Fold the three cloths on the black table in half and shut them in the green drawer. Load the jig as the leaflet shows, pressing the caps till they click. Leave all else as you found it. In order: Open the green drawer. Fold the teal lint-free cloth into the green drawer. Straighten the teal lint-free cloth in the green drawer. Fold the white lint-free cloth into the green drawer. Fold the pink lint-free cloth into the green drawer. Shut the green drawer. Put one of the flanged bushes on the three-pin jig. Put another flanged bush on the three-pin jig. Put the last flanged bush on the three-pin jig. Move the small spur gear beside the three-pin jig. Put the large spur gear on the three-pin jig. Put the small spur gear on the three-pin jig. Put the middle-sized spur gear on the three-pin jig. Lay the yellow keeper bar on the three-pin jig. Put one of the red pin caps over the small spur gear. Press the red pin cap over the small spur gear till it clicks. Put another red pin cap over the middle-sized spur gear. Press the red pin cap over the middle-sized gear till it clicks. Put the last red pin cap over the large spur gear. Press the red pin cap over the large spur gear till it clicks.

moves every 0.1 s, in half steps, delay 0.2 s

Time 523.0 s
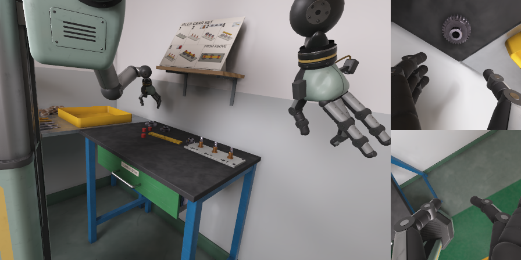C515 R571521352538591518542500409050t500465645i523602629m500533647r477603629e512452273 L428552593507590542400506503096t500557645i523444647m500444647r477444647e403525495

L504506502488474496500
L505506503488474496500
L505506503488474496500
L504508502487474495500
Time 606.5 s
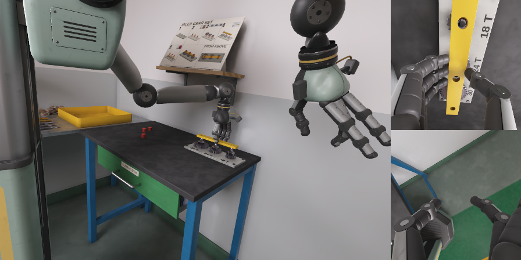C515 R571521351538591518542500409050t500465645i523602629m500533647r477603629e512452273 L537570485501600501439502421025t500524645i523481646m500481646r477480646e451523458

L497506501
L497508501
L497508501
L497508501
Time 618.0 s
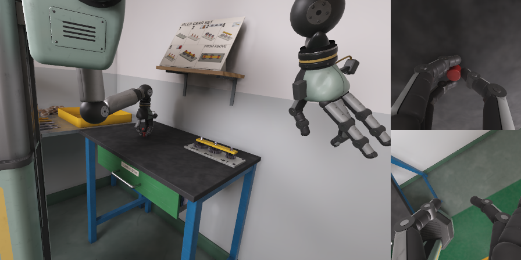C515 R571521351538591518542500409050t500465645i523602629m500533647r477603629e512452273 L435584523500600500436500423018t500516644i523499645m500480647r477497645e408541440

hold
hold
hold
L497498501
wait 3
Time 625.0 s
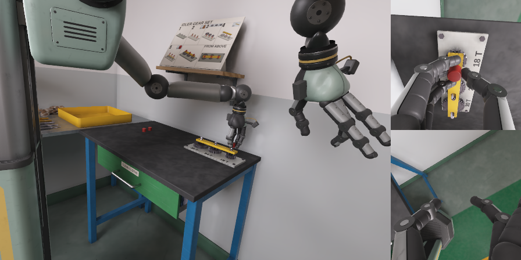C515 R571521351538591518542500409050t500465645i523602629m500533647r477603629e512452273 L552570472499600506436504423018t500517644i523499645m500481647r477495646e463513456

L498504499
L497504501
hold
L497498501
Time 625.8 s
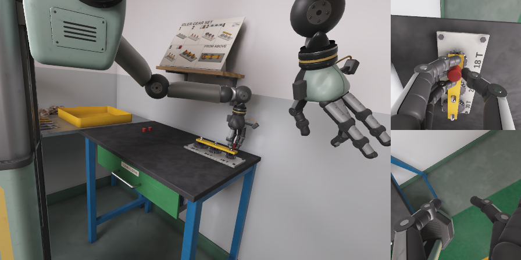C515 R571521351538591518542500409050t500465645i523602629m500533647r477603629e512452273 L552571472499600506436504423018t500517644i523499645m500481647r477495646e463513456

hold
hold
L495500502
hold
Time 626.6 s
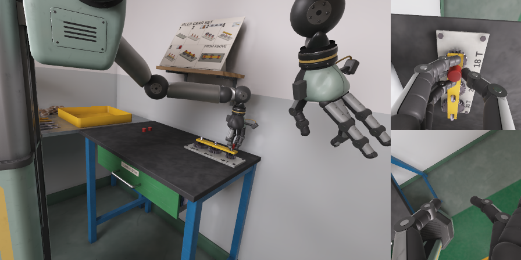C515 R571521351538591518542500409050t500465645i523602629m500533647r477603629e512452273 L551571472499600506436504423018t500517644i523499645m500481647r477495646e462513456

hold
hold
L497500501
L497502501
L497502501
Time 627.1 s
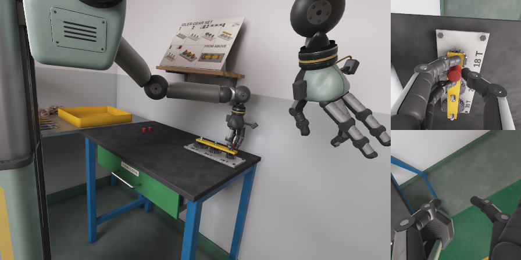C515 R571521351538591518542500409050t500465645i523602629m500533647r477603629e512452273 L551571472499600506436504423018t500517644i523499645m500481647r477495646e462514456

L496504500
hold
L497502501
L497502501
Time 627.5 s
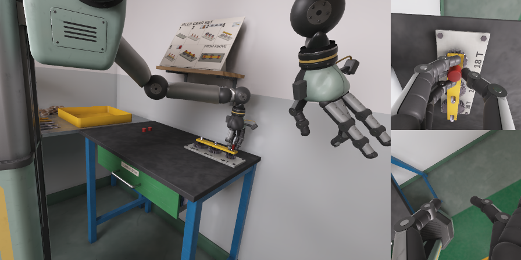C515 R571521351538591518542500409050t500465645i523602629m500533647r477603629e512452273 L551573472499600506436504423018t500517644i523499645m500481647r477495646e462514456

L496502500
L496502500
L497504501
L497504501
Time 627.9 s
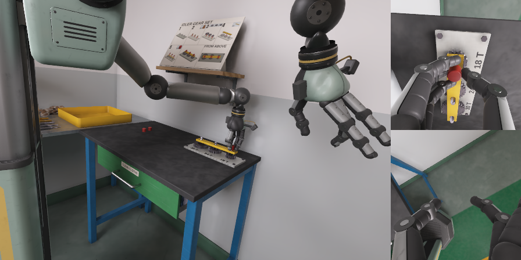C515 R571521351538591518542500409050t500465645i523602629m500533647r477603629e512452273 L551573472499600506436504423018t500517644i523499645m500481647r477495646e462514456

hold
hold
Lt500498499m500505498
Lt500499500m500501500
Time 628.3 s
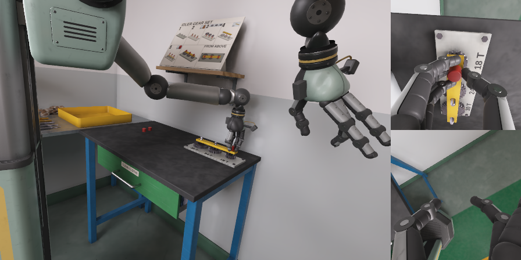C515 R571521351538591518542500409050t500465645i523602629m500533647r477603629e512452273 L551574472499600506436504423018t500517644i523499645m500481647r477495646e462513456

Lt500501500m500499500
Li500499500r500499500
Lt500501500i500498500m500499500r500498500
Lt500501500m500499500
Lt500504500i500495500m500496500r500495500
Lt500508500i500488501m500493500r500489501
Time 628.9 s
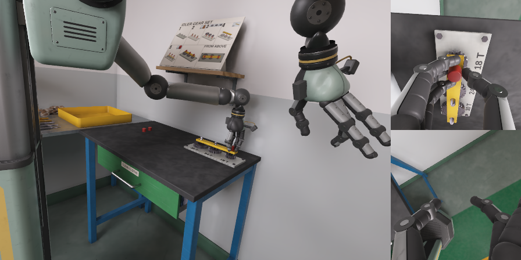C515 R571521351538591518542500409050t500465645i523602629m500533647r477603629e512452273 L551574472499600506436504423021t500518645i523498645m500480647r477495646e462513457

Lt500510500i500482501m500491500r500482501
Li500482502m500494500
Lt500504500i500485501m500498499
Lt500501500i500490501m500501500
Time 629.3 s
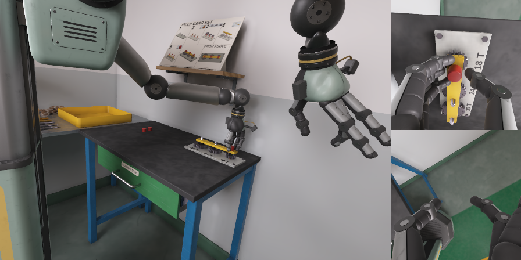C515 R571521351538591518542500409050t500465645i523602629m500533647r477603629e512452273 L551574472499600506436504423036t500526645i523486646m500473647r477482646e462513457

Lt500499500i500495500m500502500r500498500
Li500499500m500503500
hold
Li500501500
hold
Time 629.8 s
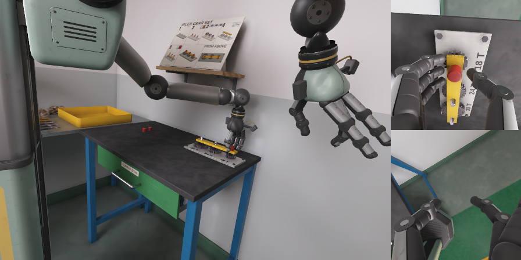C515 R571521351538591518542500409050t500465645i523602629m500533647r477603629e512452273 L551574472499600506436504423037t500528645i523474647m500473647r477475647e462513456

hold
L496496500
L497490501498500499500
L497486501495500497500
L497482501493502496500
L496482503494502499500
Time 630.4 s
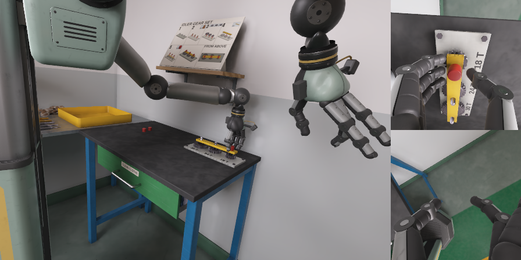C515 R571521351538591518542500409050t500465645i523602629m500533647r477603629e512452273 L551573472499600505436504423035t500527645i523475647m500474647r477475647e462514456

L498480504496500500500
L499480502
L499482502497500501500
L499484502
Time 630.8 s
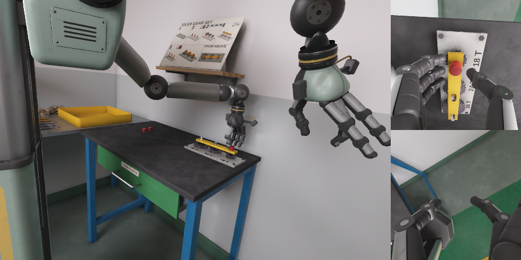C515 R571521351538591518542500409050t500465645i523602629m500533647r477603629e512452273 L551569472500600501435501424035t500527645i523475647m500474647r477475647e462514456

L499488502
hold
hold
hold
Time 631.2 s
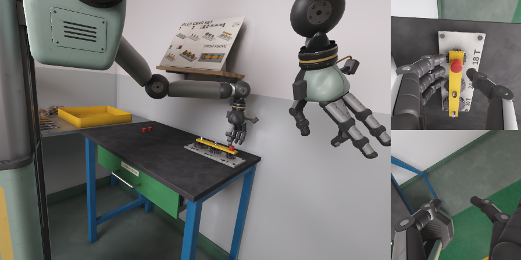C515 R571521351538591518542500409050t500465645i523602629m500533647r477603629e512452273 L552567473500600500435500424035t500527645i523475647m500474647r477475647e463513456

Lt500498500i500502500m500503500r500503500
Lt500495500i500505500m500505500r500505500
Lm500505500r500505500
Lt500495500i500505500m500505500r500505500
Lt500495500i500505500m500505500r500505500
Lt500495500i500505500m500505500r500505500
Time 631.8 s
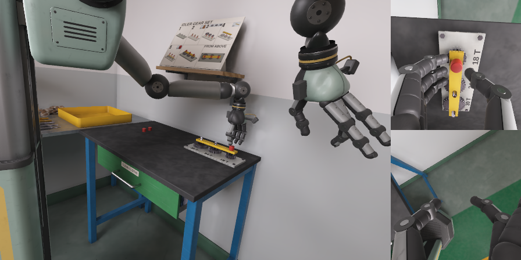C515 R571521351538591518542500409050t500465645i523602629m500533647r477603629e512452273 L552567473500600500435500424027t500524645i523479647m500479647r477479647e463513456

Lt500495500i500505500m500505500r500505500
Lt500495500i500505500m500505500r500505500
Lt500495500i500505500m500505500r500505500
Lt500495500i500505500m500505500r500505500
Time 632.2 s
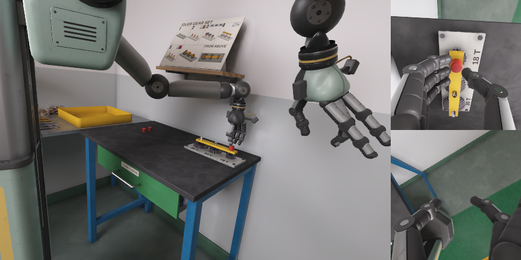C515 R571521351538591518542500409050t500465645i523602629m500533647r477603629e512452273 L552567473500600500435500424017t500518645i523484647m500484647r477485647e463513456

Lt500495500i500505500m500505500r500505500
Lt500495500i500505500m500505500r500505500
Lt500495500i500505500m500505500r500505500
Lt500495500i500505500m500505500r500505500
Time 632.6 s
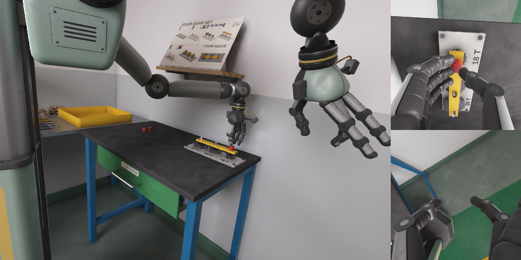C515 R571521351538591518542500409050t500465645i523602629m500533647r477603629e512452273 L552567473500600500435500424006t500513645i523490647m500490647r477490647e463513456

Lt500495500i500504500m500504500
Lt500499499i500501499m500502499r500501499
Lt500491496i500505498m500506498r500505498
Lt500491496i500505498m500507497r500505498
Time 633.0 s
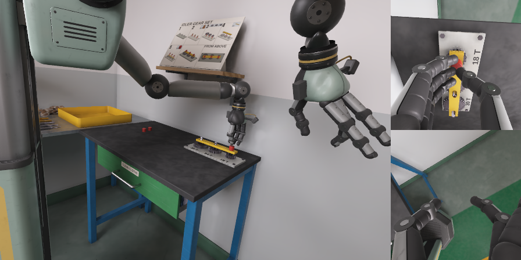C515 R571521351538591518542500409050t500465645i523602629m500533647r477603629e512452273 L552567473500600500435500424000t500509645i523495647m500494647r477496647e463513456

Lt500497499i500501500m500503499r500502500
hold
L495502502
L495504502
L496504503
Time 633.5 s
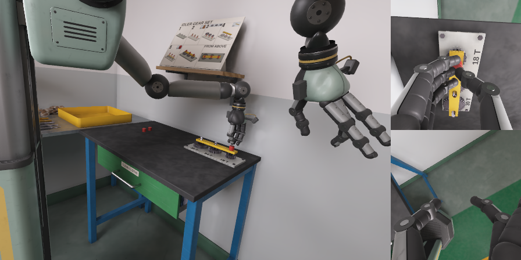C515 R571521351538591518542500409050t500465645i523602629m500533647r477603629e512452273 L552567473500600500435500424000t500507644i523498645m500493647r477499646e463513456

L497504501
L497504501
L497504501
L497504501
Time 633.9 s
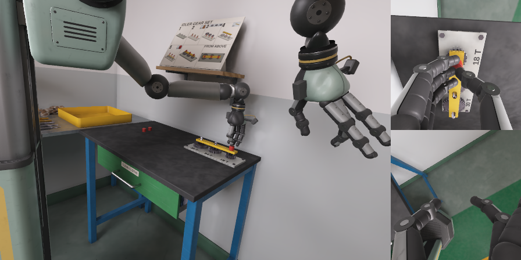C515 R571521351538591518542500409050t500465645i523602629m500533647r477603629e512452273 L551568473500600500435500424000t500507644i523497646m500493647r477498646e463513456

L497498501t500498499
hold
Lm500503499
Lt500498499
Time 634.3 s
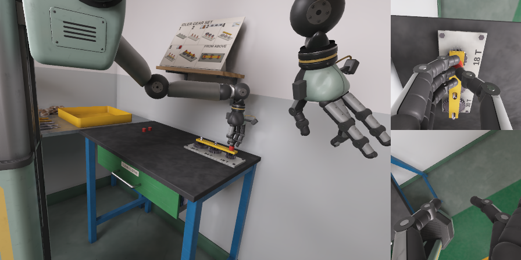C515 R571521351538591518542500409050t500465645i523602629m500533647r477603629e512452273 L552569473500600500435500424000t500508644i523497646m500493647r477498646e463513456

hold
hold
hold
L496500500
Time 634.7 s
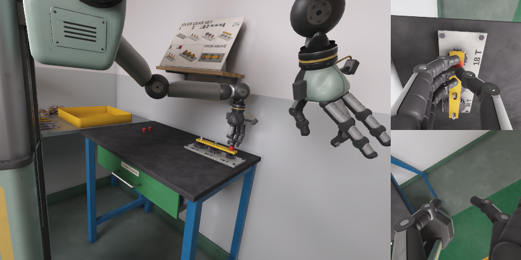C515 R571521351538591518542500409050t500465645i523602629m500533647r477603629e512452273 L552569473500600500435500424000t500508644i523497646m500493647r477498646e463513456

L496506500
L496512500
L496514500t500497499i500501500
L496518500t500486493i500506497m500509496r500505497
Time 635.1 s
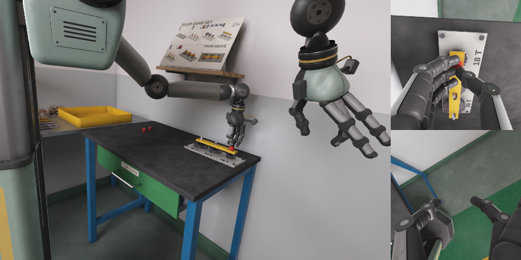C515 R571521351538591518542500409050t500465645i523602629m500533647r477603629e512452273 L552569473500600500435500424000t500508644i523497646m500494647r477498646e463513456

L496520500t500477486i500512494m500515493r500511494
L496520500t500474483i500512493m500517492r500512493
Lt500477486i500508496r500508496
L494520499m500518493
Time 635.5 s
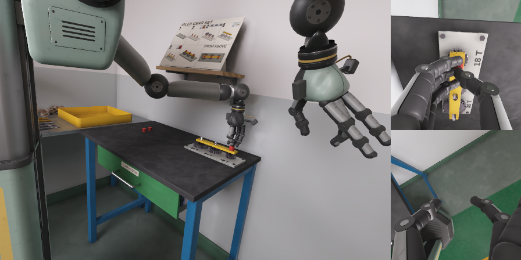C515 R570521351538591518542500409050t500465645i523602629m500533647r477603629e512452273 L552569473500600501435501424000t500504642i523504642m500493646r477505642e463512456

Li500501500r500501500
hold
L496522500
hold
hold
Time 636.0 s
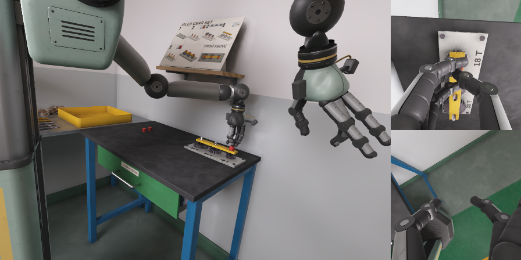C515 R570521351538591518542500409050t500465645i523602629m500533647r477603629e512452273 L552569473501600501435501424000t500502642i523509640m500492646r477510640e463512456

L494524499t500483489i500498501m500516495r500498501
L494528499t500489493i500495503m500512497r500495503
L494532499t500493496i500493504m500510498r500493504
L494536499t500484489i500499500m500516495r500499500
L492536498t500480487i500504498m500518494r500504498
L492538498r500505497
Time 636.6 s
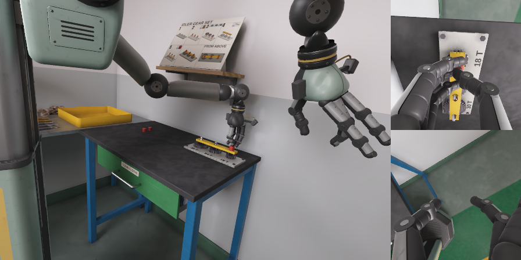C515 R570521351538591518542500409050t500465645i523602629m500533647r477603629e512452273 L552570473501600501435502424000t500503642i523505643m500492645r477505643e463512456

Lt500479487
L492538498
L492540498
hold
Lt500480488
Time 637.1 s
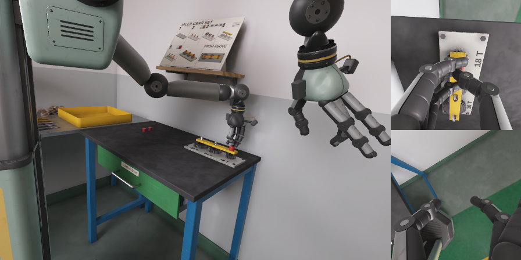C515 R570521351538591518542500409050t500465645i523602629m500533647r477603629e512452273 L552570473501600501435502424000t500502641i523509640m500492645r477510640e463512457

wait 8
L492542498
L492544498
L492546498
hold
L491548500
hold
hold
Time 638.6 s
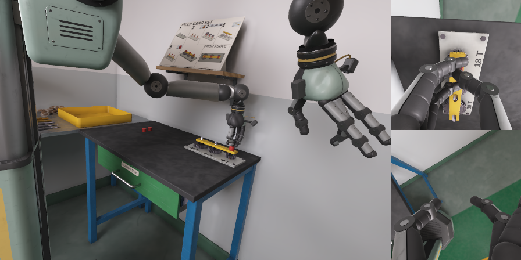C515 R570521351538591518542500409050t500465645i523602629m500533647r477603629e512452273 L552570473502600502435502424000t500502641i523509640m500492644r477510640e463512457

hold
hold
L492548498
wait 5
L497516501496500503500
L493526501
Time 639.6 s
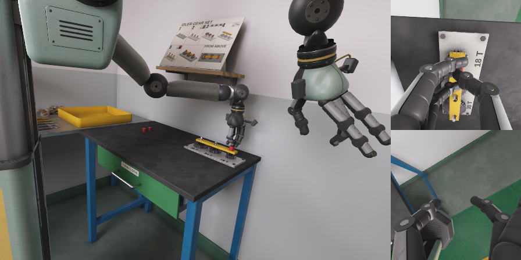C515 R570521351538591518542500409050t500465645i523602629m500533647r477603629e512452273 L552570473502600502435502424000t500502641i523509640m500492644r477510640e463512457

L493526501496500503500
L491518500i500499500m500515496
L493516501t500490494i500492503m500510497r500492503
L493514501t500510501i500482505m500496500r500482505
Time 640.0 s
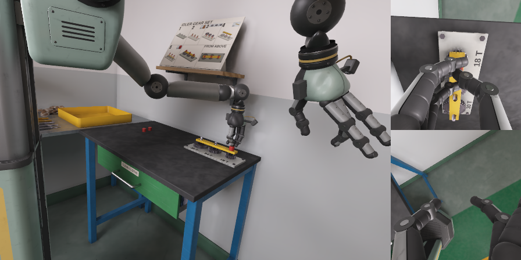C515 R571521351538591518542500409050t500465645i523602629m500533647r477603629e512452273 L552570473501600501435501424000t500502641i523509640m500491645r477510640e463513456

L493512501t500522503i500469506m500485501r500469506
Lt500522503i500475504m500483501
Lt500522504i500481503m500480503r500480503
Lt500521504i500490501m500488502r500490501
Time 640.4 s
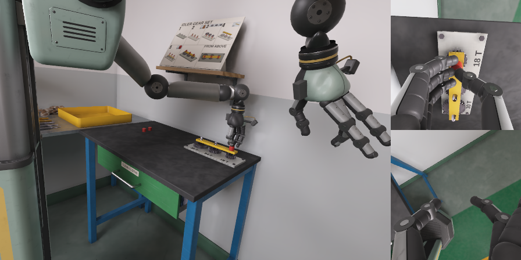C515 R571521351538591518542500409050t500465645i523602629m500533647r477603629e512452273 L552570473500600500435500424003t500509641i523489645m500489644r477490645e463513456

Lt500513502m500497500
Lt500503501m500501500
Lt500499500
L498502499t500497500
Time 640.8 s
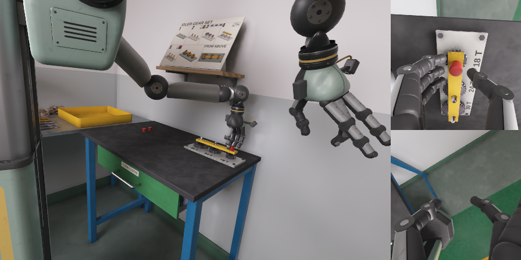C515 R571521351538591518542500409050t500465645i523602629m500533647r477603629e512452273 L551571473500600500435500424038t500529645i523475647m500473647r477476647e462514456

L500506500
L501508498
L499508497
hold
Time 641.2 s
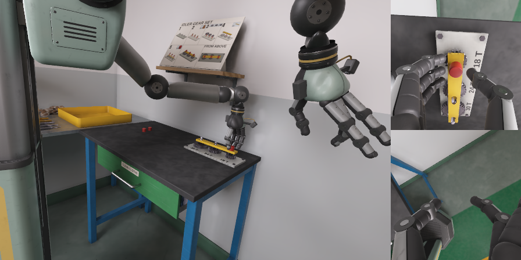C515 R571521351538591518542500409050t500465645i523602629m500533647r477603629e512452273 L551572473500600500435500424035t500527645i523475647m500475647r477475647e463513456

hold
Lt500498500i500502500m500502500r500502500
Lt500494500i500506500m500505500r500505500
Lm500505500r500505500
Lt500494500i500506500m500505500r500505500
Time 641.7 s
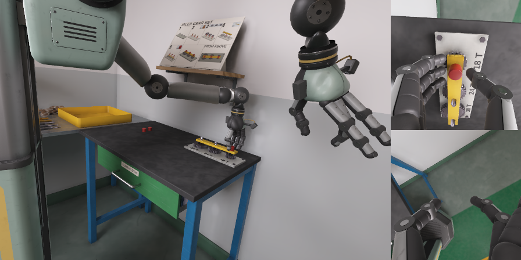C515 R571521351538591518542500409050t500465645i523602629m500533647r477603629e512452273 L551573472500600500435500424033t500526645i523475647m500475647r477476647e463513456

Lt500494500i500506500m500505500r500505500
Lt500494500i500506500m500505500r500505500
L497498501t500494500i500506500m500505500r500505500
Lt500500499i500506500m500500499r500506500
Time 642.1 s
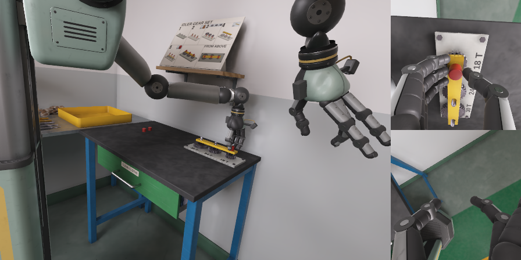C515 R571521351538591518542500409050t500465645i523602629m500533647r477603629e512452273 L551573472500600500435500424022t500520645i523483647m500481647r477482647e463513456

Lt500500499i500506500m500500499r500506500
Li500506500r500506500
Li500506500r500506500
Li500506500r500506500
